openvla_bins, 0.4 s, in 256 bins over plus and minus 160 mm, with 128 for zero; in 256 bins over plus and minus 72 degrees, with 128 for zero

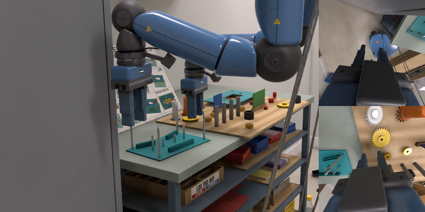R 120 24 1545, 3 97 24, 55 -22 81, 32. L -57 27 1042, 4 97 24, 51 -23 83, 39. Base. Camera 451, -4 -97 -24

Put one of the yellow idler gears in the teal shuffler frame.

123 119 148 129 142 131 87 128 128 128 128 128 128 105 128 128 128
